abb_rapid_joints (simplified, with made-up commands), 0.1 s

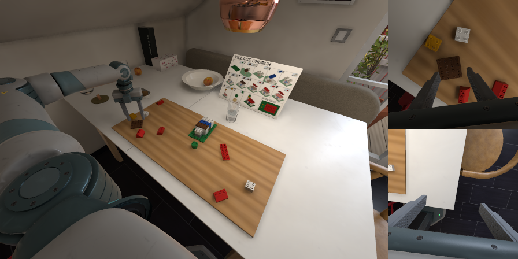R joints 136 60 -105 124 -58 98 -117, 420 -309 331, 0 0 -100, 0 -100 0, 128. L joints 91 93 -97 93 90 -85 48, 415 703 63, 0 -1 -100, 75 -66 0, 65. Torso joints 595. Base. Head 38 43. Camera 118 53 575, 57 45 -69, 62 -78 0
T_ROB_R: MoveAbsJ [135.7,59.9,-105.5,124.3,-57.8,97.9,-116.5], v10, fine, tool0;
T_ROB_R: g_MoveTo 128.0;
T_ROB_L: MoveAbsJ [91.0,93.1,-96.6,92.5,90.3,-84.6,48.2], v10, fine, tool0;
T_ROB_L: g_MoveTo 64.8;
Set_torso [594.5];
Set_base [0.0,0.0,0.0];
Set_head [38.4,43.2];

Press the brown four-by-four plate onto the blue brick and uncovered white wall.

T_ROB_L: MoveAbsJ [89.0,93.5,-98.0,91.9,89.9,-80.7,48.4], v150, fine, tool0;
